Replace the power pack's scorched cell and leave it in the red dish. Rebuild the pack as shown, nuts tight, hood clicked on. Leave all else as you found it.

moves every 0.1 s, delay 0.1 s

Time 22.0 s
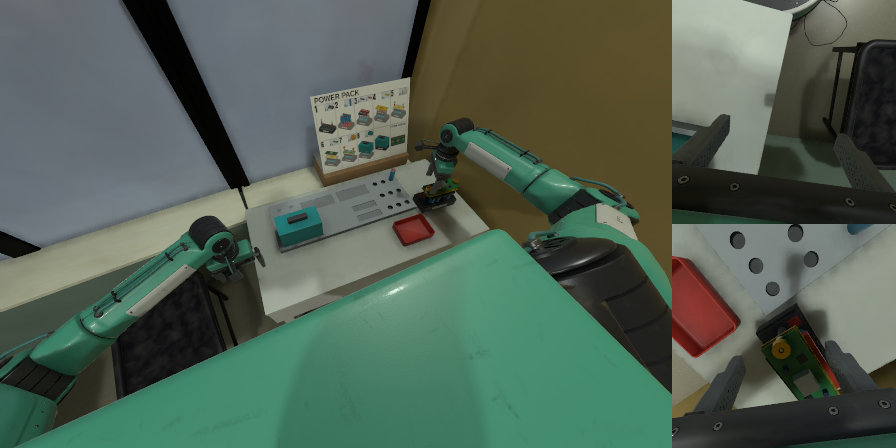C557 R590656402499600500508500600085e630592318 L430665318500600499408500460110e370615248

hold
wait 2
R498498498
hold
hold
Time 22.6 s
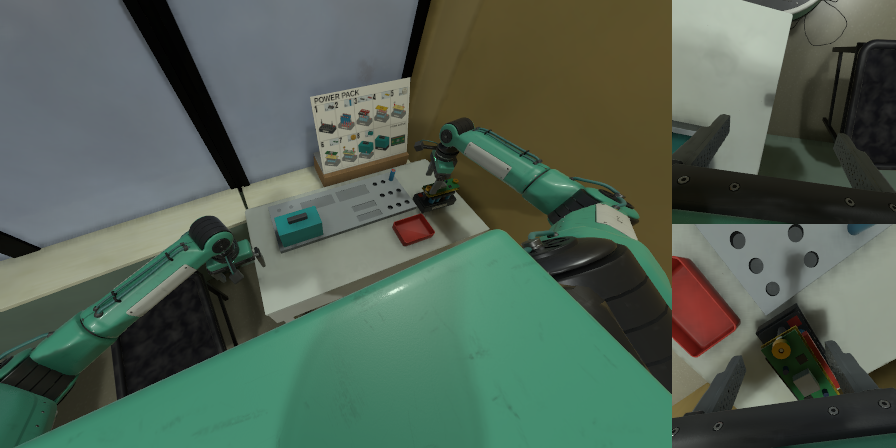C557 R590656402500600500508500600085e630592318 L430665318500600499408500460110e370615248

hold
R500500498500509500460
R500501498500518500460
R500502498500523500460e498503501
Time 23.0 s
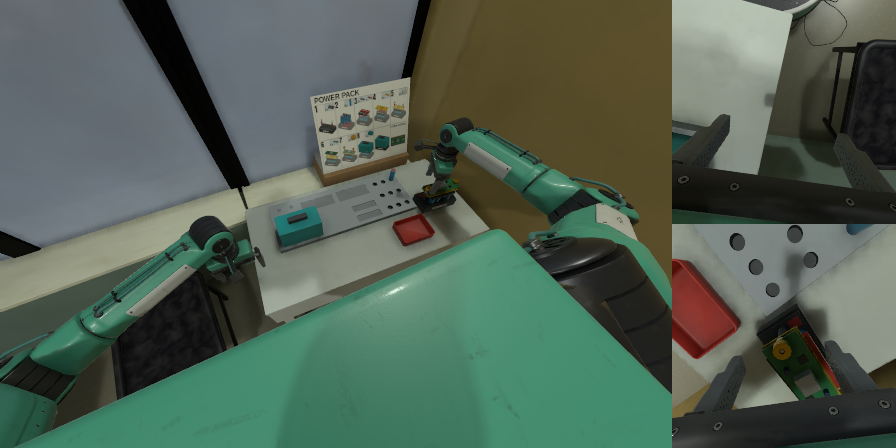C557 R590657402500600500521500598059e630593318 L430665318500600499408500460110e370615248

R500503498500525500471
R500503498500526500500
R500503498500526500500
R501503498501526500500
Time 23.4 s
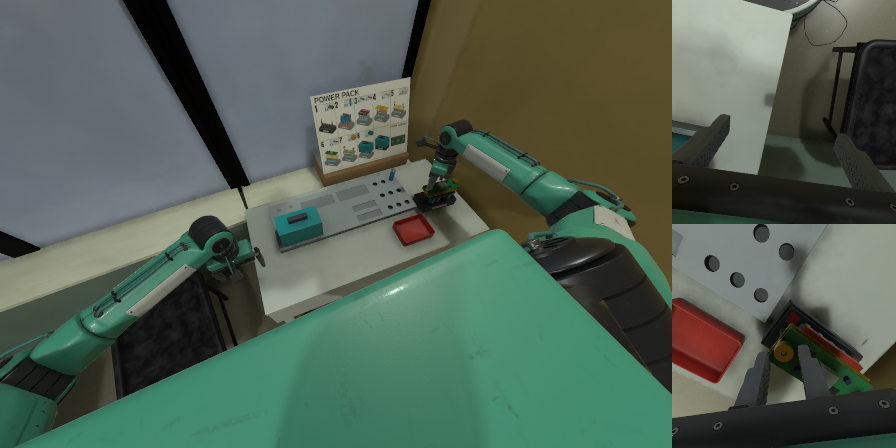C557 R590659402500600500556501583030e629594317 L430665318500600499408500460110e370615248

R501504498501525500500
R500507498500517500500
R500509498500509500500
R500506498
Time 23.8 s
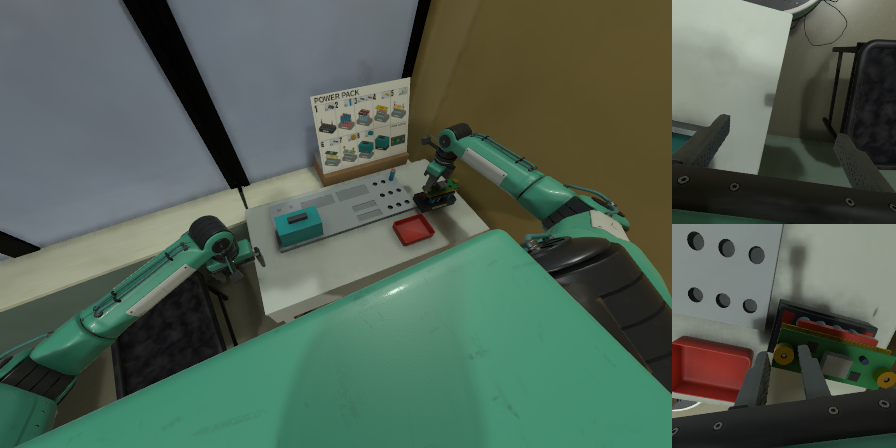C557 R591661401500600500575500566030e629597316 L430665318500600499408500460110e370615248

hold
R499499499
hold
R499499499500500499470
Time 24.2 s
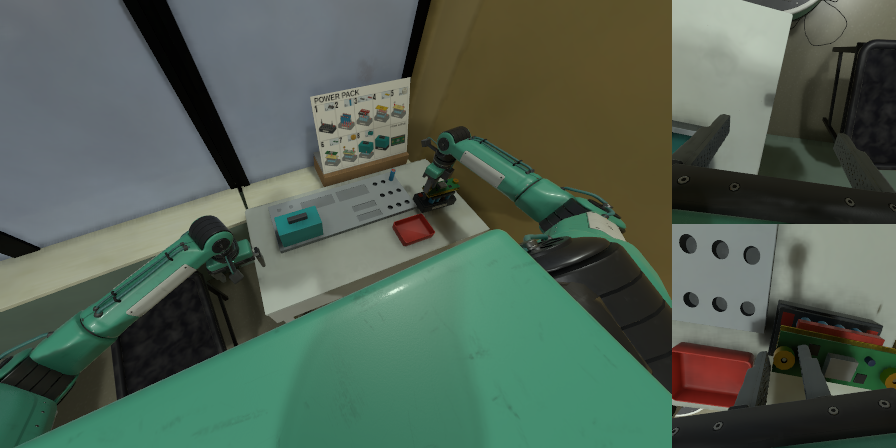C557 R591663401500600500576500565030e628598316 L430665318500600499408500460110e370615248

hold
R500498498500500500500
R500498498
R500498498500496500500
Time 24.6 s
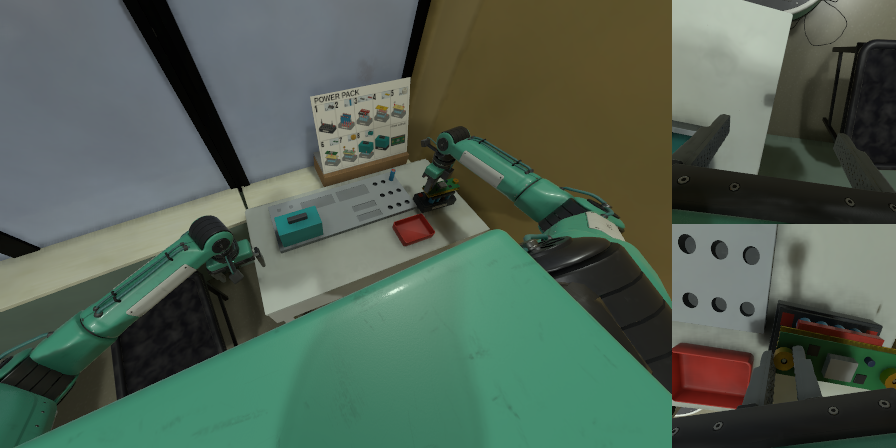C557 R591663401500600500576500565020e628598316 L430665318500600499408500460110e370615248

R500498498500477500500
R500498498500456500500
R500498498500446500500
R500498499500444499500
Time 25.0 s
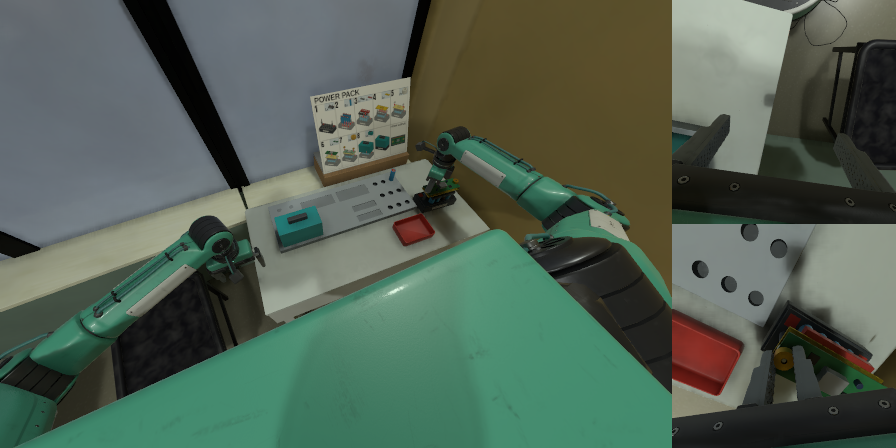C557 R591663401500600500532500595020e629595317 L430665318500600499408500460110e370615248

R500498499500443499500
R500498499500443499500e501491505
R500498499500444499500
R500498499500445499500
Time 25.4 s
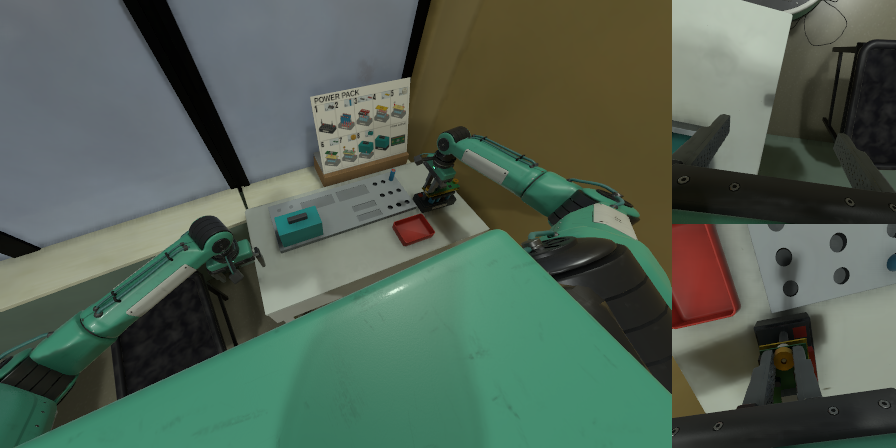C557 R591663401499600500442500581020e631591318 L430665318500600499408500460110e370615248

R500498499500444499500
R500498499500444499500
R500498499500444499500
R500498499500444499500
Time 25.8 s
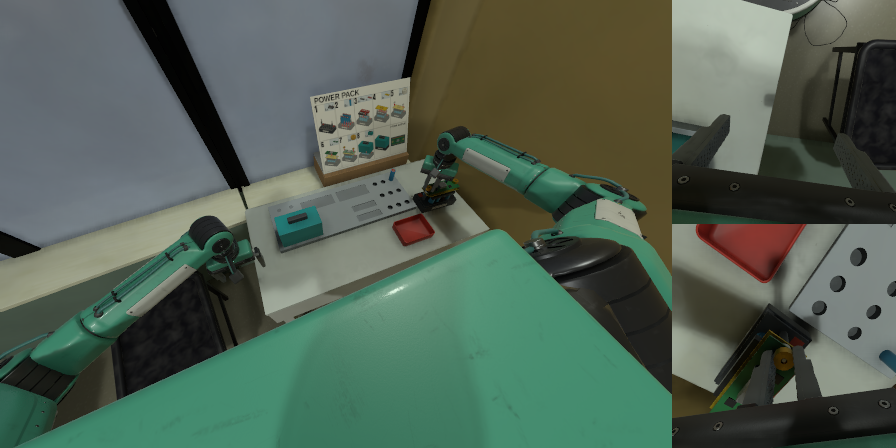C557 R591663401499600500402499522020e631589319 L430665318500600499408500460110e370615248

R500498499500444499500
R500498499501444499500
R499498499501445499500
R499498499501445499500
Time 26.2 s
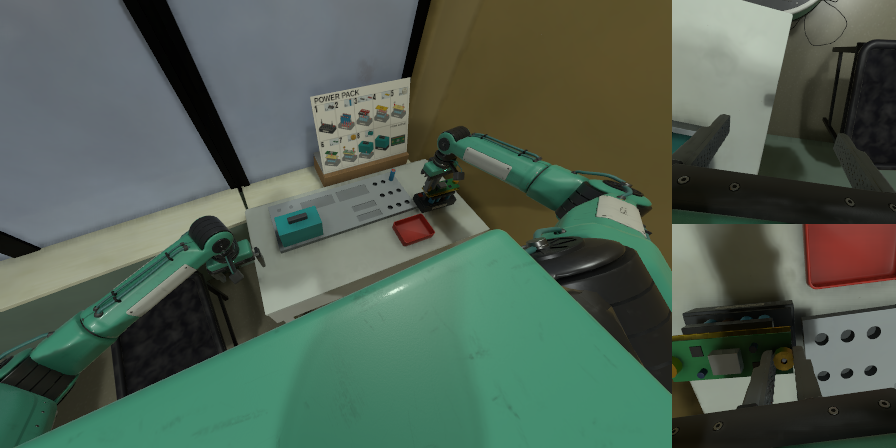C557 R591663401499600500424499435020e631587319 L430665318500600499408500460110e369615248

R499498499500444499500
R499498499501444499500
R499498499501444499500
R499498499501444499500
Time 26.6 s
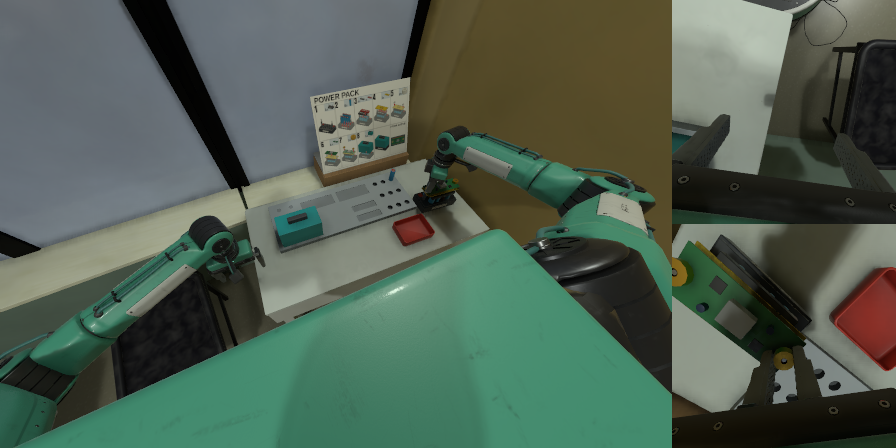C557 R591663401500600500498500400020e632585320 L430665318500600499408500460110e369615248

R499498499500444499500
R499498499500444499500e500495502
R499498498500444500500
R499498498500444500500
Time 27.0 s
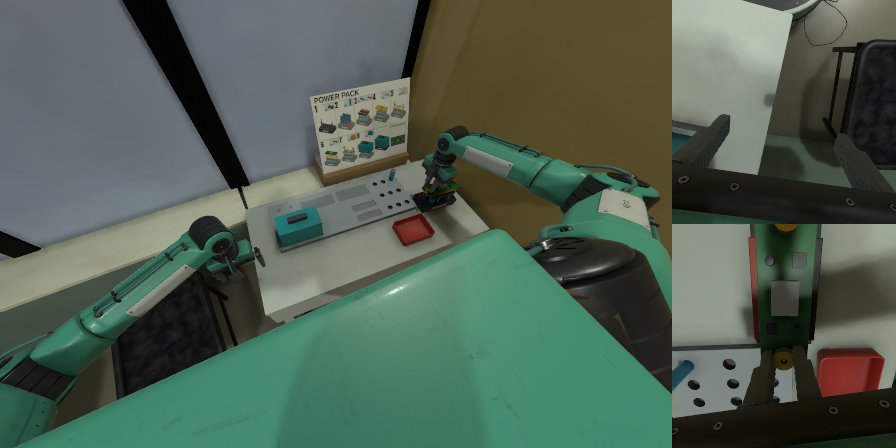C557 R591663401500600500573500432020e632583321 L430665318500600499408500460110e369615248

R499498498500444500500
R499498498500444500500
R499498498500444499500
R499498498500448499500
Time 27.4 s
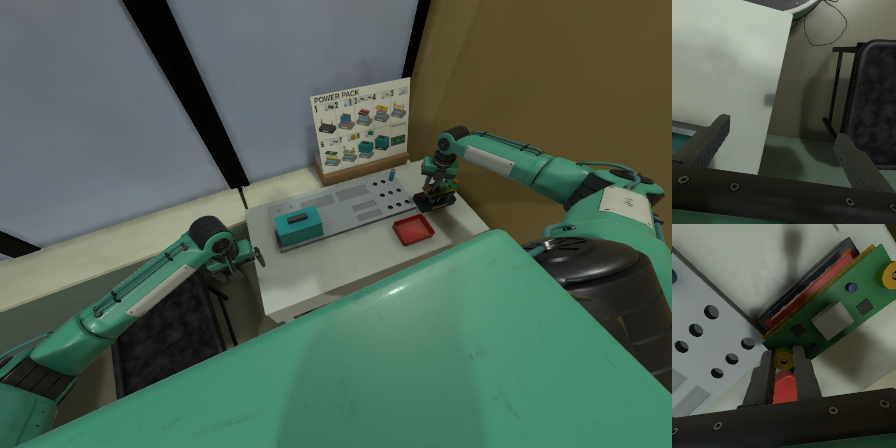C557 R591663401500600500600500508020e632582321 L430665318500600499408500460110e369615248

R499498498500468500500
R499498498500488500500
hold
hold
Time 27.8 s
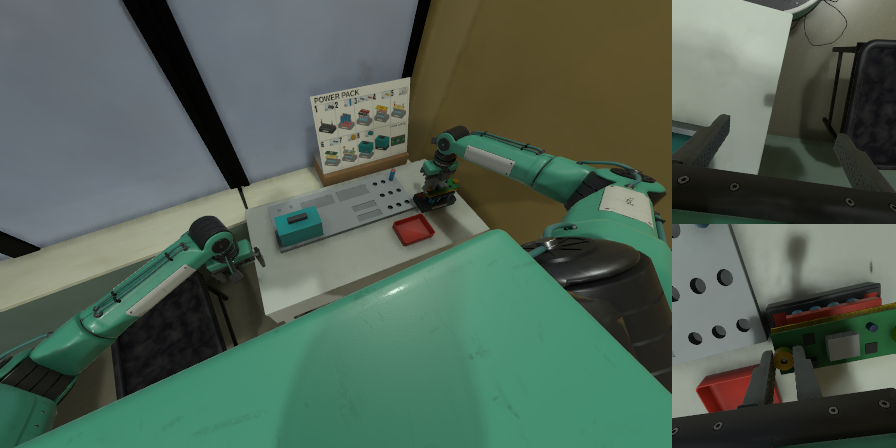C557 R591663401500600500596500527020e632582321 L430665318500600499408500460110e369615248

R499498498500501500510
hold
hold
R501499499
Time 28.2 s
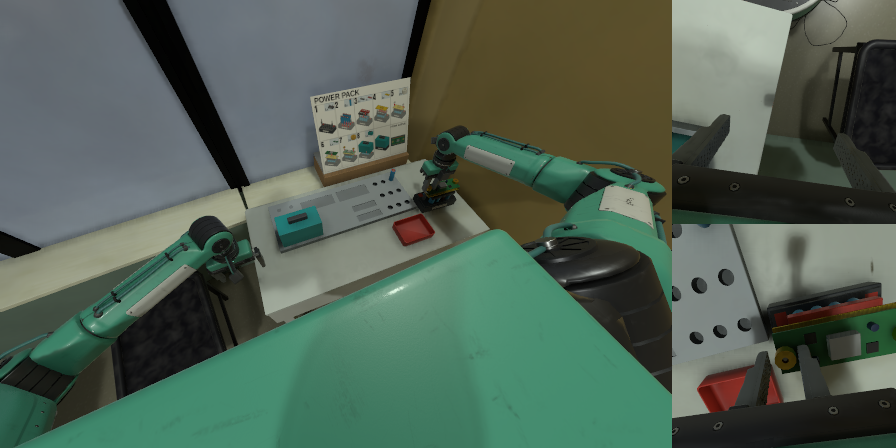C557 R590662401500600500596500527030e632582321 L430665318500600499408500460110e370615248

R501499499500504500500
R500499499500524500500
R499499499500545500500
R499499498500554500500
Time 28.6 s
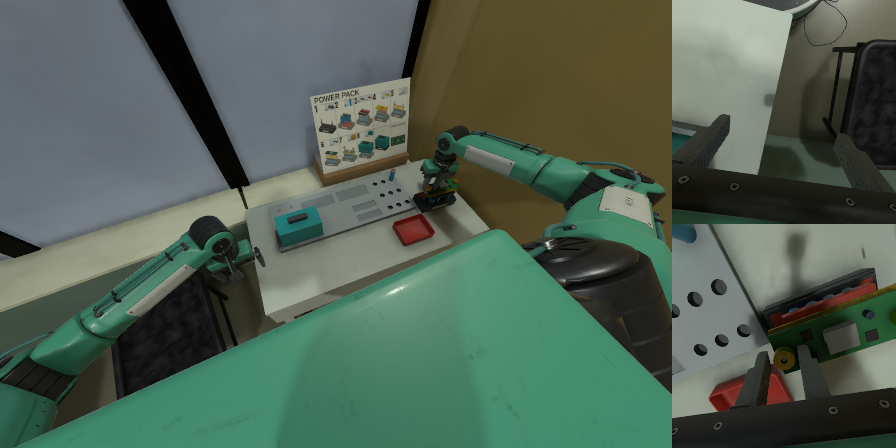C557 R591663401500600500598500482030e632582321 L430665318500600499408500460110e370615248

R500498499501556500500
R500498499501557500500
R500499499500557500500e498502501
R499499498500556500500
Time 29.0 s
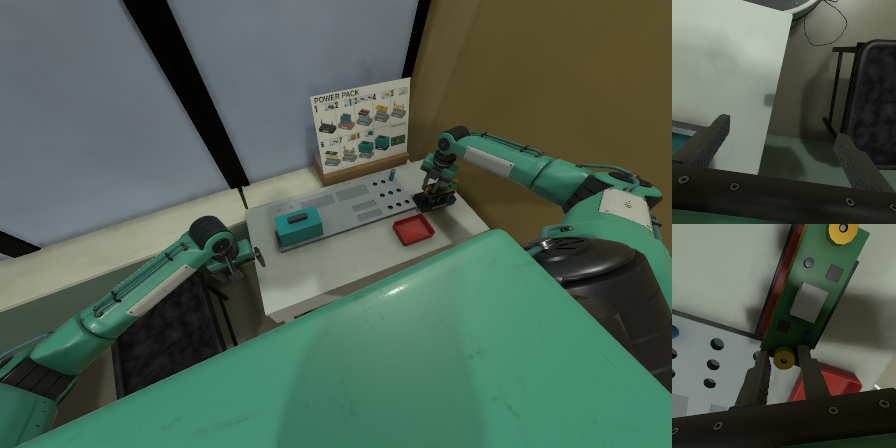C557 R591663401500600500561500421030e632583321 L430665318500600499408500460110e369615248

R499498499500556500500
R499499499500556501500
R500499499500557501500
R500498499500557500500
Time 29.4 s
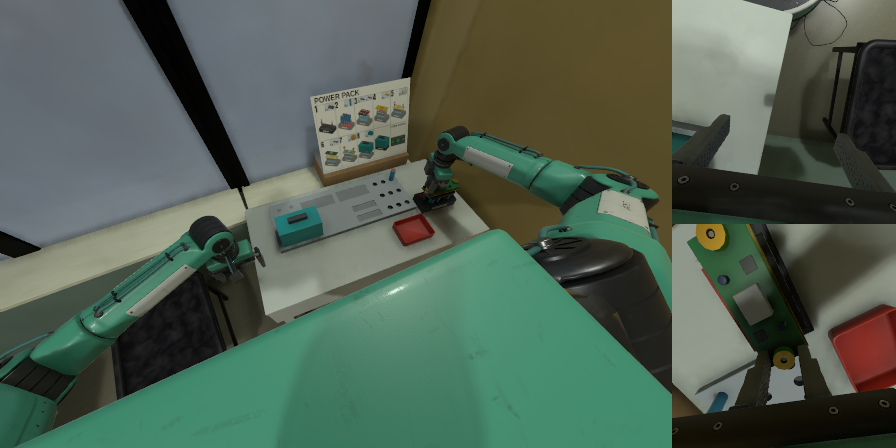C557 R591663401500600500481500402030e632585320 L430665318500600499408500460110e370615248

R500499498500556500500
R500499499501556500500
R499498499500557500500
R499498498500557500500
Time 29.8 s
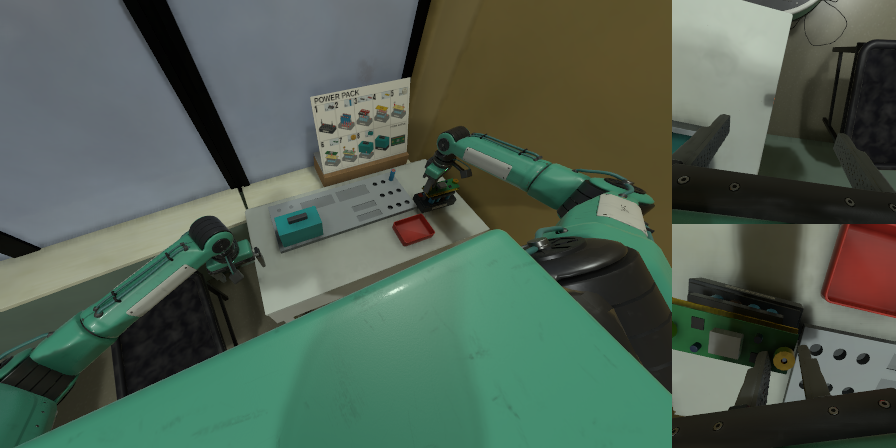C557 R591663401500600500414500449030e631587320 L430665318500600499408500460110e370615248

R500499498500556500500
R500499499501556500500e498504500
R500498499501556501500
R499498499500556501500
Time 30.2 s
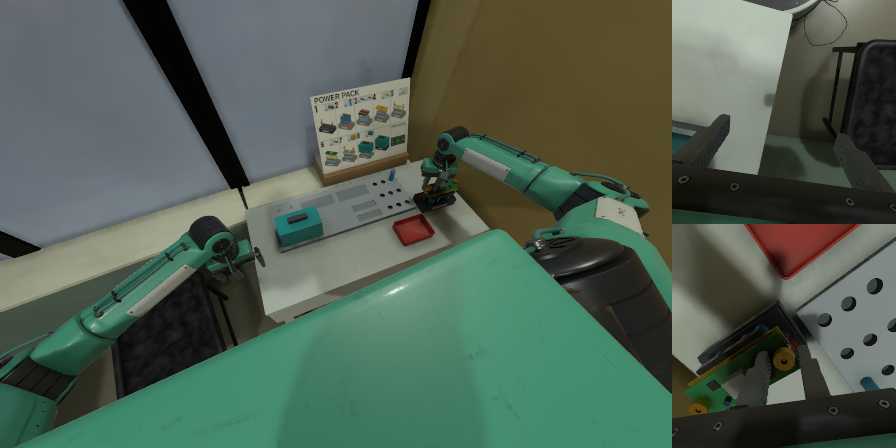C557 R591663401500600500405500530030e631589319 L430665318500600499408500460110e370615248

R499499498500557501500
R500499499500557500500
R500499499500556500500
R499498499500556500500
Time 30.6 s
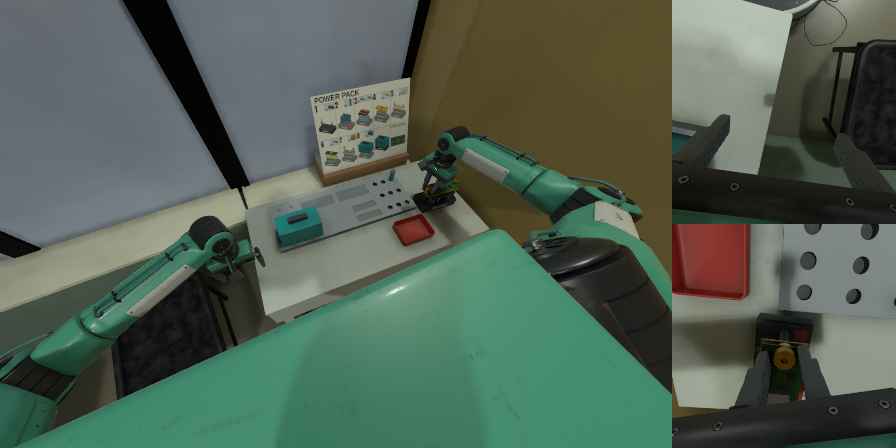C557 R591663401500600500460500591030e630592318 L430665318500600499408500460110e370615248

R500498498501557500500e498506499
R500499498501557500500
R500499499500553500500
R499498499500533500500
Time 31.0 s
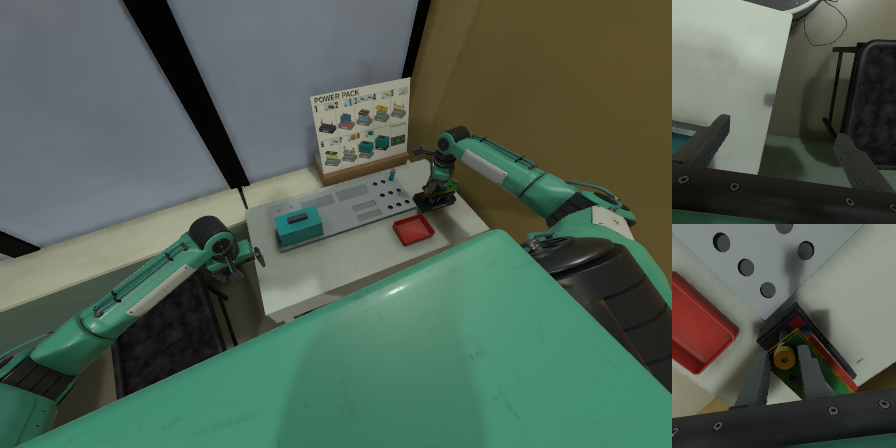C557 R591663401500600500546500589030e629595317 L430665318500600499408500460110e370615248

hold
hold
R500499499
R500499499500500500471
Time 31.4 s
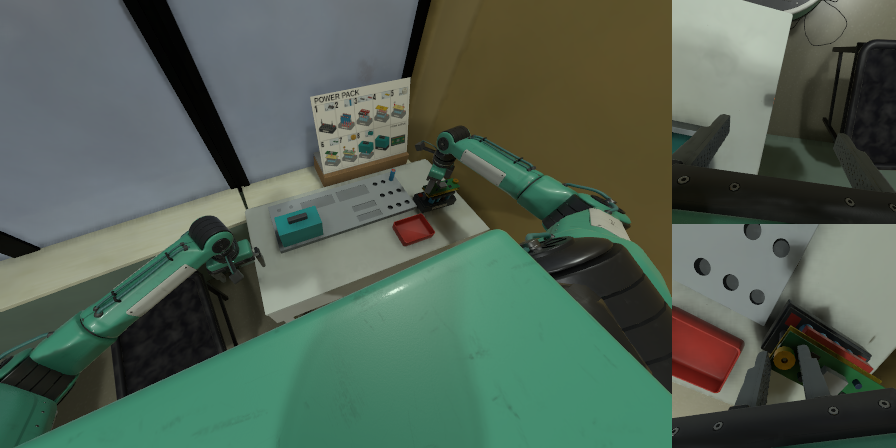C557 R591663401500600500549500587030e629595317 L430665318500600499408500460110e370615248

hold
hold
hold
R499498499500496500500
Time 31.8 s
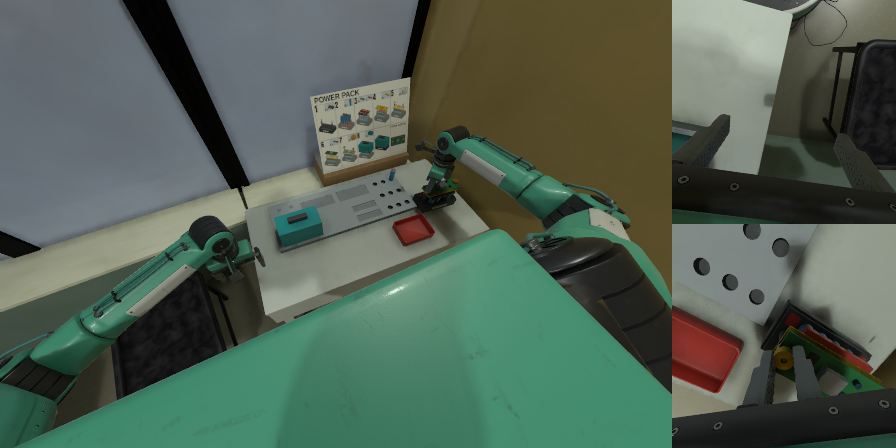C557 R591663401500600500549500587020e629595317 L430665318500600499408500460110e370615248

R499498499500477500500
R499498499500456500500
R499499499500445500500
R499499498500443500500
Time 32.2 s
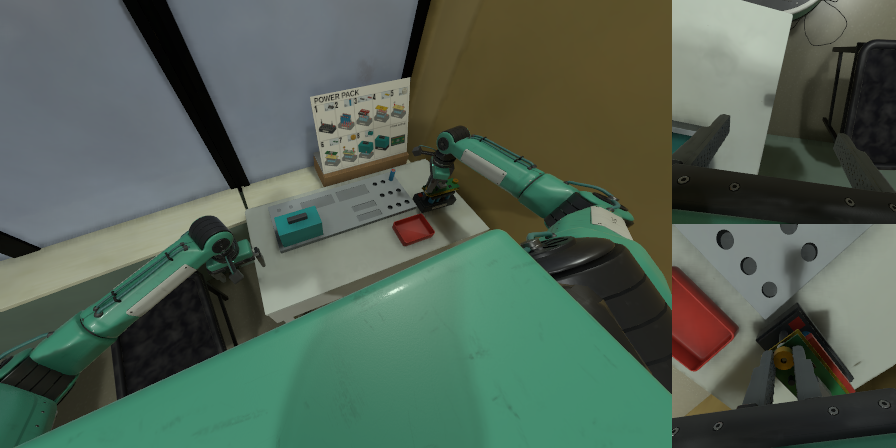C557 R591663401500600500486500599020e630593318 L430665318500600499408500460110e369615248

R499499498500443500500
R499499498500444500500
R499499498500444499500
R499499498500443499500
